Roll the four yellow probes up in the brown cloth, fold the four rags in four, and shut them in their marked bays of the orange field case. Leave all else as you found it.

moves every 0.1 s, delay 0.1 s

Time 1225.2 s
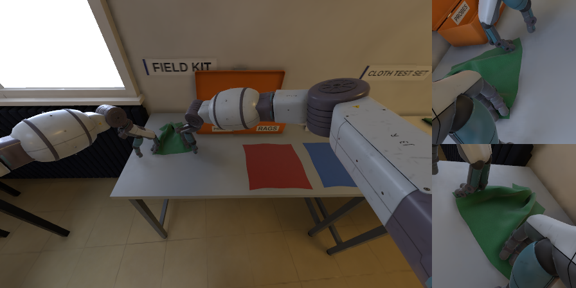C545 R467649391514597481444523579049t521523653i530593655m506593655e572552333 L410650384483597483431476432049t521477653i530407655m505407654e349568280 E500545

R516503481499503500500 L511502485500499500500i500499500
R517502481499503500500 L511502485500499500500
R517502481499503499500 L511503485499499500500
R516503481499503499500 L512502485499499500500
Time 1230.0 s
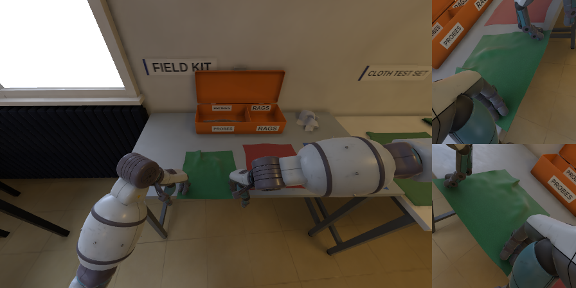C545 R523649324508598481463521591049t521523653i529593655m506593654e639556296 L458651324487598482444478420049t521477653i530407654m506407655e406652231 E500545

hold
Ri500499499 Lm499500499
Lm499500500e510504499
Li500501501
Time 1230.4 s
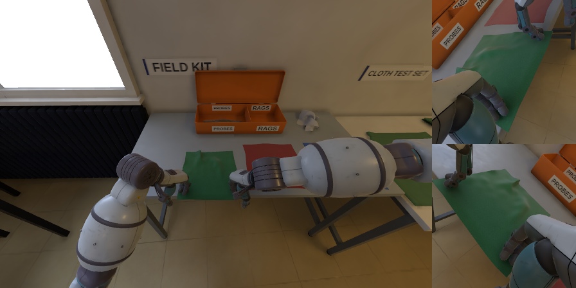C545 R523650323508598481463521591049t521523653i529592654m506593654e640556295 L459651324487598482444478420049t521477653i530407654m506407654e406652230 E500545

hold
hold
Ri500500501
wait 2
Ri501501500 Li499500500
R500501500 L500500500i499499500
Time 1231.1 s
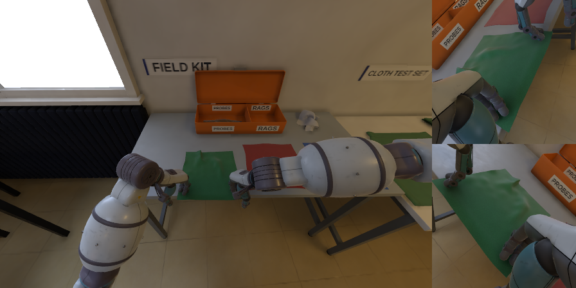C545 R523649323508598481463521591049t521523653i530592655m506593654e639556296 L459651324488598483444479420049t521477653i530408655m505407655e409653230 E500545

R500497501 L500496501
R500491505i500501500 L500491505i500499499
R500485511499501500500 L500484510e508499519
R499484518 L501483517500499500500i501500500
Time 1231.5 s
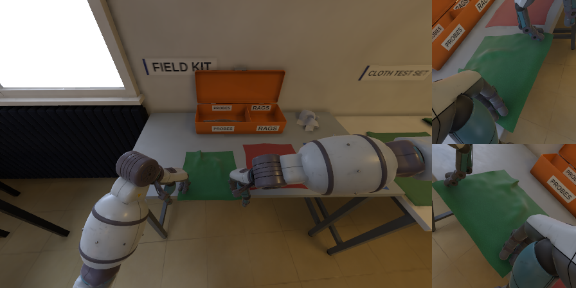C545 R523647324508598480463522591049t521523653i530593655m506593654e639555296 L459648325487598482444478420049t521477653i529407654m505407655e409653231 E500545

R498490528e493488509 L502489527500498500500
R497496537500499499500e489490513 L502495535
R496498540e488493513 L502498539499498500500
R496498540500499500500e488494512 L502498539500498500500
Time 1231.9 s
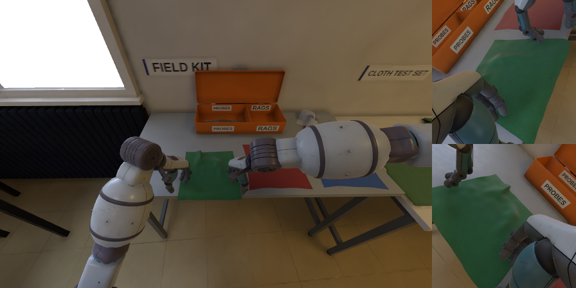C545 R522643336509597479463523590049t521523653i530593655m506593654e637551299 L459644336488598482445478419049t521477653i530407655m505407655e413652243 E500545

R497499539 L502498538500497500500
R498499539500499500500 L502498537
R497497539 L502498537501498500500
R497498539500499500500e486495512 L502499538501498501500
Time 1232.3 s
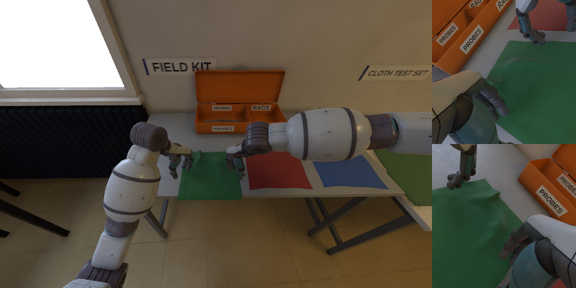C545 R521642352510597478462524589049t521523653i530593655m506593654e632549304 L460643352488597480448477418049t521477653i530407655m505407655e416649257 E500545

R497499539e485495513 L502499538500497500500
R497500539500499500500e484497513 L503499538500497500500
R497505538e483502513 L503503537500497500500
R497507535500499500500 L503506535500497501500
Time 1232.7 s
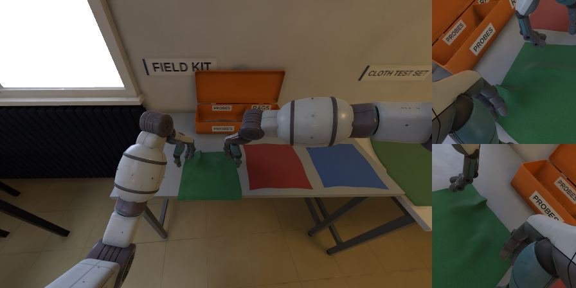C545 R519642368510597477461525589049t521523653i530593655m506593654e626547309 L461643367489597479451476416049t521477653i530407655m505407655e420644268 E500545

R498514526500499500500 L502514526500497501500
R499518516500499500500 L502518516
R500516507 L501516507
R500510502 L500510501
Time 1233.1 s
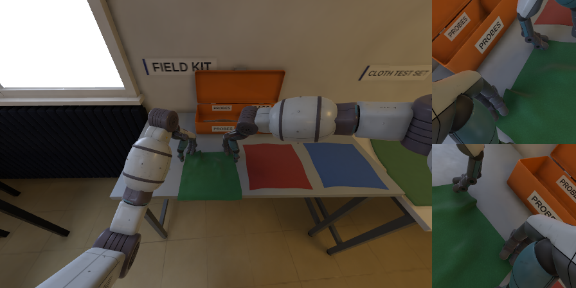C545 R519648377511597476460526588050t521523653i530593655m506593654e620550313 L462648377488597477454474415049t521477653i530407655m505407655e423641275 E500545

R500505499
R500504499i499501500 L499502499
hold
L500501501
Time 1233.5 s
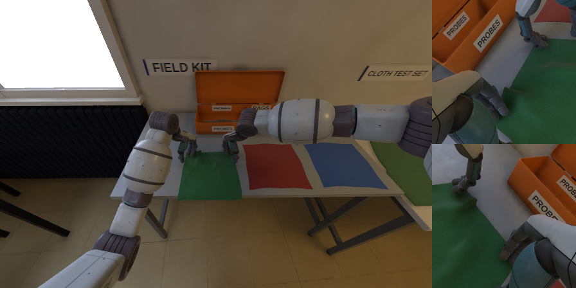C545 R518649378510597478460525588049t521523653i530592654m506593654e619552314 L462650377488597478454475415049t521477653i530407655m505407655e423642274 E500545

R501503499499500499500i500502501
hold
Ri500503501 L501500501
L501500501
hold
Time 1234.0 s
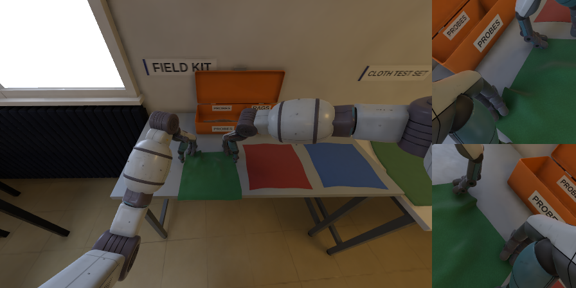C545 R518649378510597478460525588049t521523653i530591655m506593654e619552314 L462650377488597478454475415049t521477653i530407655m505407655e423642274 E500545

Ri500504501
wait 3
R501503499i501505500 L500501501
R501502499 L500502501
L500503500
R501501500
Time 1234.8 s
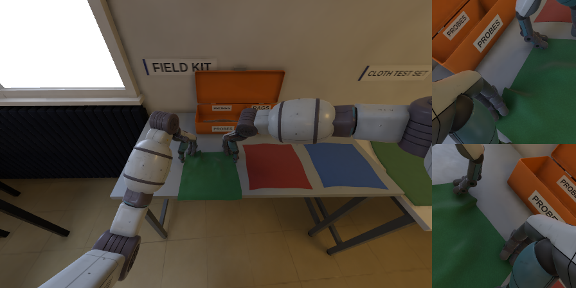C545 R518649378510597477460525588049t521523653i530593654m506593654e619552314 L462650377488597478454475415049t521477653i530407655m505407655e423642274 E500545

L500502500
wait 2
R501502500i499503501 Lm501500500
R503502500 Li499500500
R505502500
